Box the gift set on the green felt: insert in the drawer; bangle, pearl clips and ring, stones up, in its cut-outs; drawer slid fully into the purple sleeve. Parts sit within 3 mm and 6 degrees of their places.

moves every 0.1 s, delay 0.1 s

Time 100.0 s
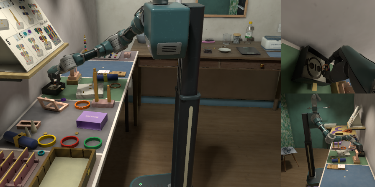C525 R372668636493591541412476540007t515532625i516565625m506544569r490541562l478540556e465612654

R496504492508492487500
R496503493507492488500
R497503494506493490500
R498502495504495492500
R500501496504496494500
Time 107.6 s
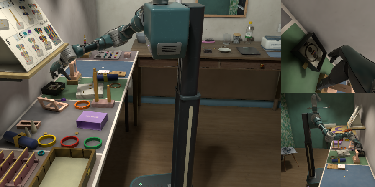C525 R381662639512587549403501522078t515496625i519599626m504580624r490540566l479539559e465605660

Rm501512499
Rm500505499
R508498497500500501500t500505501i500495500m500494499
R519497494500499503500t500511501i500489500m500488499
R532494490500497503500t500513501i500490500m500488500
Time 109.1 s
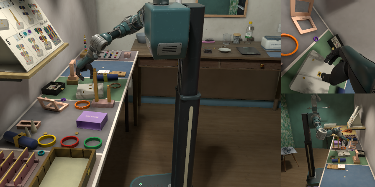C525 R425654617513597519401514494031t515523625i523569625m506569625r490540566l479539559e485591680

R532524478488492493500t500510498i500495499m500496499r500500498l500500499
R535526479489493497500t500502500i500499500m500499500r499500500l500500501
R537526481492496503500t500507498i500496499m500496499r500500499l500500499
R534523485496498508500t500497501i500502501m500501501r500500501l500500501
R529519489499500510500
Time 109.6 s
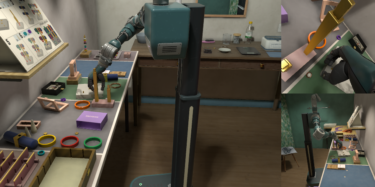C525 R443667607516599504403517480020t515530623i523565625m506565624r490540565l478539559e492590682

R523515493500501509500
R518510495500501508500
R511506496501501505500
R505503498
R501501499500500501500
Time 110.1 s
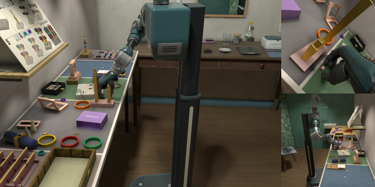C525 R452674604503600504402504481026t515526625i523567626m506567625r490540566l478539560e498595681

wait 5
R500500499
hold
hold
hold
R500504498499501500500
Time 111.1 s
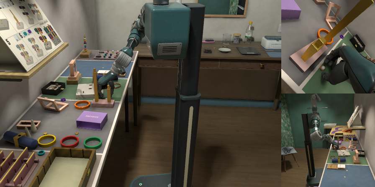C525 R452674604502600504402503481026t515526625i523567626m506567626r490540566l478539560e498595681

R500509497
R500509497499501501500
R500507498498501501500
hold
R501501499
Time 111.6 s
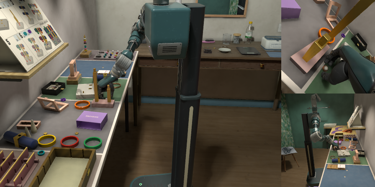C525 R451677603502600501402502483025t515526625i523567626m506567625r490540566l478539560e499598680

hold
Ri501501500
Rt500504500i501496500m500497500
Rt500506500i500494500m500495500
R502501499m500495500
Rt500507500i500493500m500494500
Rt500507500i500494500m500495500
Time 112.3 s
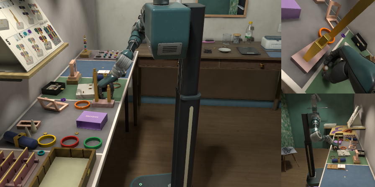C525 R452677603502600501402502483017t515529625i524561626m506562626r490540566l478539560e499598680

Rt500507500i500494500m500494500
Rt500509499i500493500m500494500
Rt501506498i500497499m500499499
Rt501511497i499497498m500498498r500500499l501500499
R499500500r500500497l501500497
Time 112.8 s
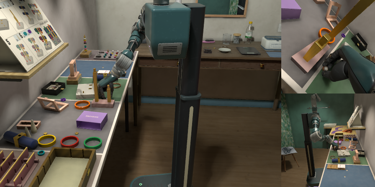C525 R452677603502600501402502483010t514531626i524555626m506557626r490540566l478539560e499597681

R498492499500499499500t501512497i499497499m500497499
R493483499500499498500t501510498i499495499r500500497
R479479502500498496500t501509498r500500497l500500498e485483504
R466479505499498494500
R458476510
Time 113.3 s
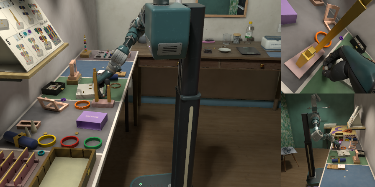C525 R445671604507600501402507480009t515533625i524557626m506558626r490540562l479539556e496594681

R458473513500500501500m500495498r500501499l500501499
R458473516501501504500
R457477517502502505500
R454486517503502506500
R452494517503502506500
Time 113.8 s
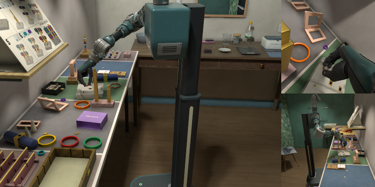C525 R421658612504600502402504482009t515533625i524556626m507558626r490541560l478540555e490587682

R451502516502502504500
R451507516502502503500
R451509517502502502500
R451509517e478512485
R453509516499501499500
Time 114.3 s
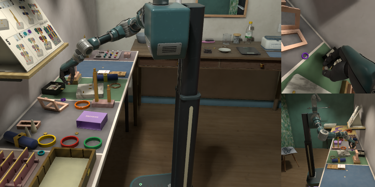C525 R396660620499600505401500485009t515533625i524556626m507558626r490541560l478540555e481595677

R456509515499502499500
R462510513499501499500
R469510511498501500500
R477509508
R485508506
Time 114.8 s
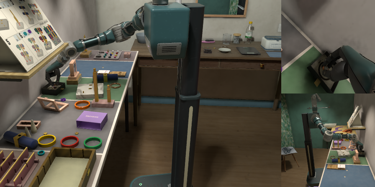C525 R372667629502600502401502487009t515533626i524556626m507558626r490541560l478540555e470600667

R493504502500500500500
R499501500
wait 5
R502499499
hold
hold
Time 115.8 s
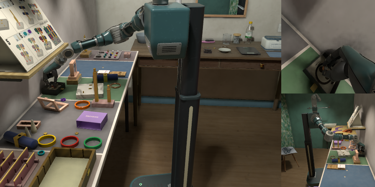C525 R369669630502600502401502487009t515533625i524556626m507558626r490541560l478540555e467601665

hold
R500506499499500500500
R499512499498500500500
R499513499
R500510500
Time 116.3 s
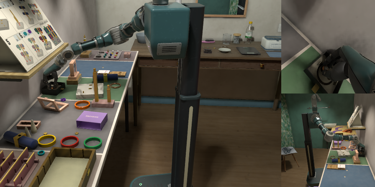C525 R369672630502600500401502487009t515533625i524556626m507558626r490541560l478540555e467603664

Rt502509498i499494498r500501499
R502501499
hold
hold
hold
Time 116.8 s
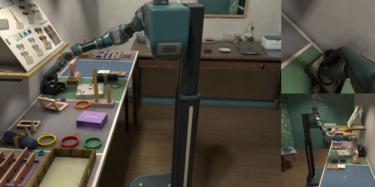C525 R369674630502600500401502487009t515533626i525556626m507558626r490542560l478540555e467604663

hold
R503501499
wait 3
R502500500t501504499i499497499m500498499
Rt499500500i500499500m500499500
Rt500499500i500501500m500501500
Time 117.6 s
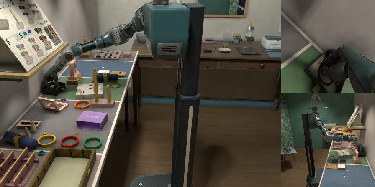C525 R369674630502600500401502487009t515533626i525556626m507558626r490542560l478540555e467604663

R502499499t500498500i500502500m500502500
R502494499t500498500i500503500m500503500
R501487499t500497500i500503500m500503500
R501481499t500497499i499506499m500504499r500500502l500500502
R501481499t500499499i499504499m500502499r500498503l500499503
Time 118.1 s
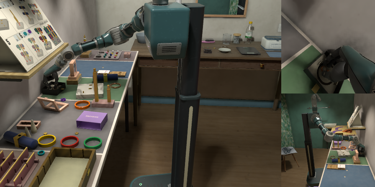C525 R369672630502600500401502487015t515530626i525560626m507561626r490542560l478540555e467603664

R501488499t500501499i499502499r500498503l501498503
Rr500499503l501499503
Rt500502500
Rr500500502
R502500499r500500502
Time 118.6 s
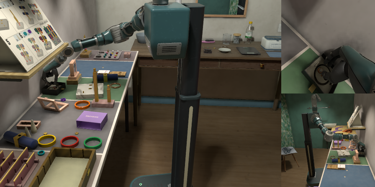C525 R369667630502600500401502487018t515530625i524563625m507563625r490540564l479539559e467601665

R503508500
R503516501
R502517501
R501512500
R501506499
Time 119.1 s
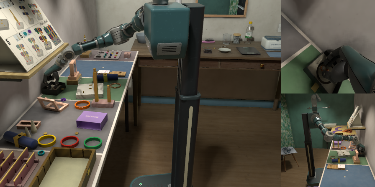C525 R370673630502600500401502487017t515531625i524563625m507563625r490540566l479539559e468603664

hold
hold
R503499499
R504498498
R505498498
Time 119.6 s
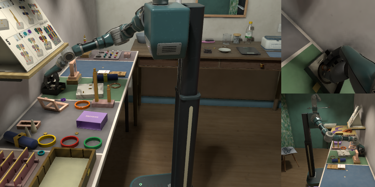C525 R370674630502600500401502487017t515531625i524563625m507563625r490540566l479539559e468604664

R505499499
R504500499
R503499498
hold
R502498499
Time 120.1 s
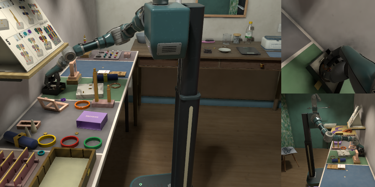C525 R371674630502600500401502487017t515531625i524563625m507563625r490540566l479539559e469603665

R501492500
R500486500
R500482499
R501483499
R501489499
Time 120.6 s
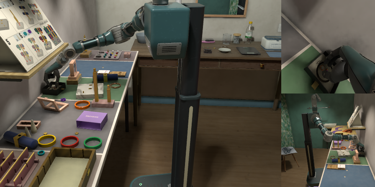C525 R371668630502600500401502487017t515531625i524563625m507563625r490540566l479539559e469602666

R501495499
hold
hold
R509490498500500502500t500497500i500502500m500502500e506493508
R518481497501500504500t500495500i500504500m500504500e514487516
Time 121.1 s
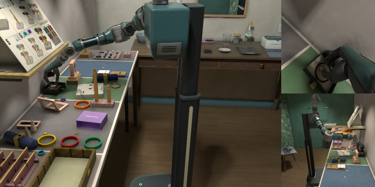C525 R371666630502600500401502487017t515531625i524563625m507563625r490540566l479539559e469601666

R530476497502500507500i500504500
R539476496502500509500
R544476495501500508500
R546478494501500506500
R543480494500500499500
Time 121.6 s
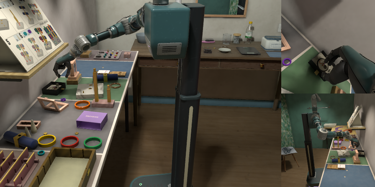C525 R387654629489599503401489488026t515526625i524567625m507567625r490540566l479539559e482591678

R539482495499500493500
R533486496498499491500
R529491497498499491500
R523496498499500493500
R517501498499500495500
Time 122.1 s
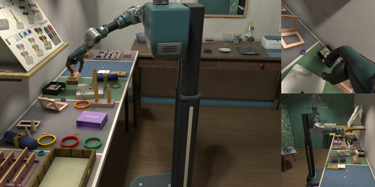C525 R408645627498600501401498487026t515526625i524567625m507567625r490540566l479539559e491577685

R510502498
hold
R501500499
hold
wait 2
B500503500
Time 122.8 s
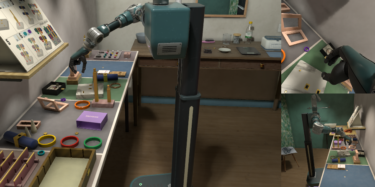C525 R411646627501600500401501487026t515526625i524567625m507567625r490540566l479539559e492574686

B501511500
B502522500
B503534500
B503545500
B504554500
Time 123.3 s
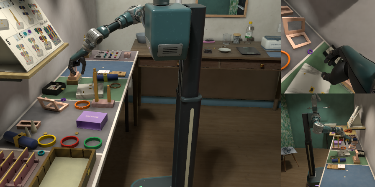C525 R411646619501600500401501487026t515526625i524567625m507567625r490540566l479539559e493575677

B505559500
B505563500
B505565500
B505564500
B505561500
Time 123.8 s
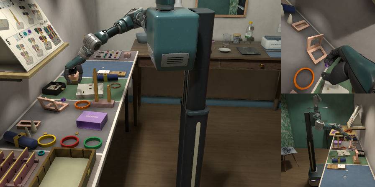C525 R413646586501600500401501487026t515526625i524567625m507567625r490540566l479539559e495575645

B505557500
B505551500
B504542500
B502532500
B501521500
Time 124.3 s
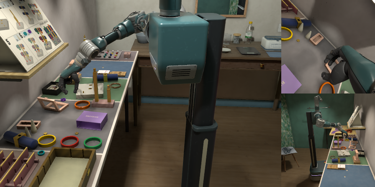C525 R415646556501600500401501487026t515526625i524567625m507567625r490540566l479539559e496574615

B501509500
hold
hold
hold
hold
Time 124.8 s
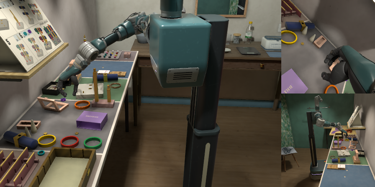C525 R415646552502600500401502487026t515526625i524567625m507567625r490540566l479539559e497574610

hold
hold
hold
hold
R499503488502501500500
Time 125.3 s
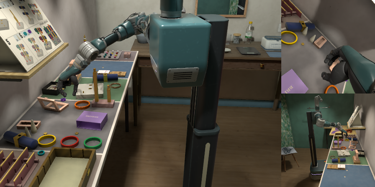C525 R415646551501600500401501487026t515526625i524567625m507567625r490540566l479539559e496574610

R497508474504502500500
R497512462504503502500
R500515456502502505500
R505518453499501507500
R508519453497500508500
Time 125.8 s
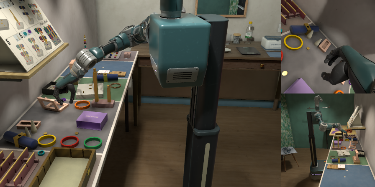C525 R414651536498600504400499490026t515526625i524567625m507567625r490540566l479539559e489592603

R508519453497500506500
R508520452498501503500
R507521452499502500500e487538465
R507520452499502498500e486533463
R507519455499502496500e487530462
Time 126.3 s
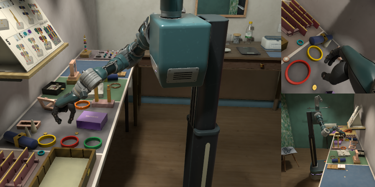C525 R418662510491600500401491492026t515526625i524567625m507567625r490540566l479539559e484614587

R508518458500502495500e489526463
R507516463500502496500e491520467
R506513469500502496500
R505510476500501496500
R504506482501501498500
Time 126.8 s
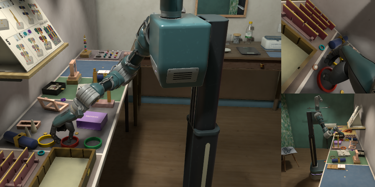C525 R421672489499600500400499496026t515526625i524567625m507567625r490540566l479539559e478627568

R503503490501501499500
hold
R501500500
hold
hold
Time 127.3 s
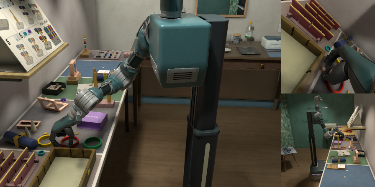C525 R422674484501600501400501497026t515526625i524567625m507567625r490540566l479539559e477630563

hold
R501500500
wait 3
R500505499
R500509499500499500500
R500510498
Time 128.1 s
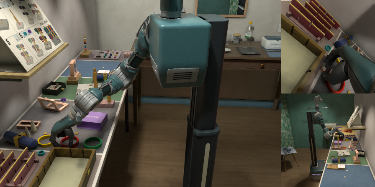C525 R422675485501600501400501497026t515526625i524567625m507567625r490540566l479539559e478630563

R500507499
hold
R501501499
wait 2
Rt501505500i500498500m500497500
Rt501507500i500496500m500495500
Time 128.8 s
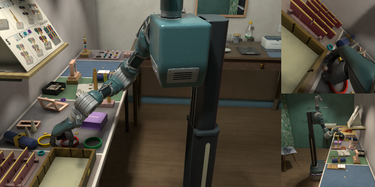C525 R422678484501600501400501496026t514526625i524567625m507567625r490540566l479539559e478630562

R501500499i500496500
Rt501508499i500495500m500495500
Rt500507499i500495500m500495500
Rt500507499i500495500m500495500
Ri500495500m499495500
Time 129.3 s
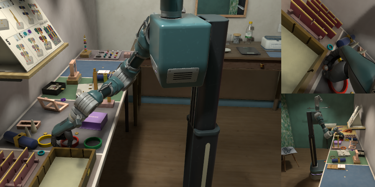C525 R422678484501600501400502496012t515533625i524560625m507559625r490540566l479539559e478630562

Rt500503499i500499499m499499499
Rt501506498i499498499m499498499r500501498l500500499
Rr500500497l500500497
Rt501507498i499497499m500497499
Ri499496499r500500497
Rt500506499l500501498
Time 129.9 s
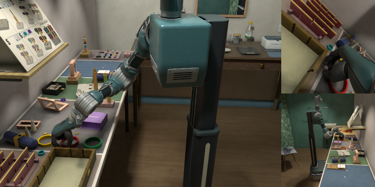C525 R422678484501600501400501496010t515534624i524560625m506558625r491540563l479539557e478630562

hold
Rr499501498l500501498
hold
hold
R501489500
R500477500
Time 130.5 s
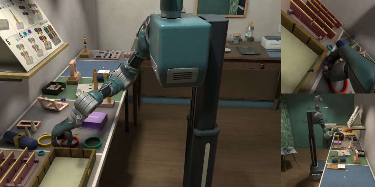C525 R422677484501600501400502496010t515534625i524560626m506558625r490541560l478540554e478630562

R495466501
R489460503e483487503
R484460505e480485503
R481463506
R482469505
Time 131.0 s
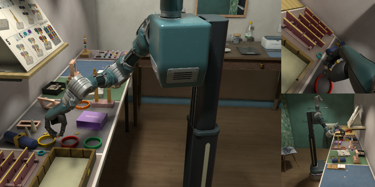C525 R416658486501600501400501496010t515534625i524560625m506558625r490541560l478540554e472626563

R484474504
R487481504
R490486503
R495493501
hold
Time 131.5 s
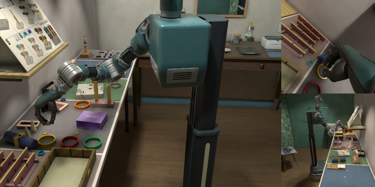C525 R408647489501600501400501496010t515534625i524560625m506558625r490541560l478540554e465621563

hold
B500499500
R501499499 B499496500
B498489500
B496481500
B495474500
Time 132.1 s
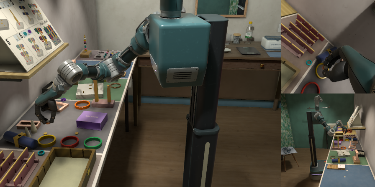C525 R408647491501600501400501496010t515534625i524560625m506558625r490541560l478540554e465621565

Rt499506498 B493467501
B492461501
B491457501
B490453500
R501500499 B489450500
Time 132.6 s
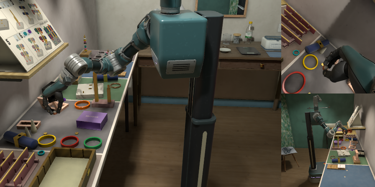C525 R410647512501600501400501496010t514534624i523559625m506558625r490541560l478540554e466621584

B489448501
B489447501
B489447501
B489449500
B490452501
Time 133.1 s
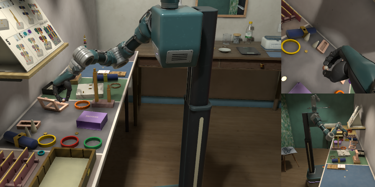C525 R412647541501600501400501496010t514534624i523559625m506558625r490541560l478540554e468621612

B491455501
B492459501
B492464500
Rt502506499 B494471500
B495478500
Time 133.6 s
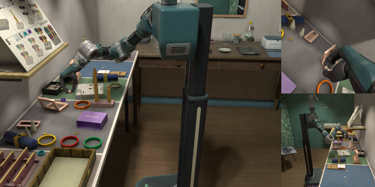C525 R413647563501600501400502495010t514534624i523559625m506558625r490541560l478540554e469621636

B497485500
B498493501
hold
hold
hold
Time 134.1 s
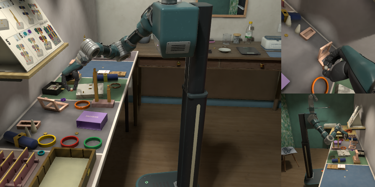C525 R413647568501600501400501495010t515534625i523559625m506558625r490541560l478540554e470621643

hold
hold
hold
hold
R500500501
